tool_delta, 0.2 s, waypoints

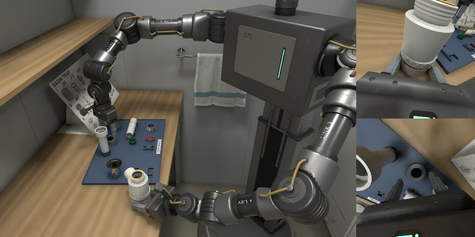R -321 660 931, 1 100 0, -77 1 64, 68. L -139 710 598, -80 36 49, 52 0 85, 65. Base. Camera 729, -1 54 84, 100 2 0

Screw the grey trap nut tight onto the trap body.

R500502514500501500500 L500500499500500500490 B500500500
